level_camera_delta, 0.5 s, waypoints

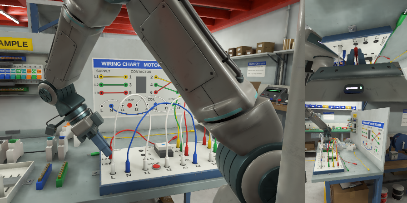R -130 225 521, 57 81 10, -17 1 98, 10. Base. Camera 292, 0 14 99, 100 -2 0

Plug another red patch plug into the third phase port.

R504509500500500500490 B500500500
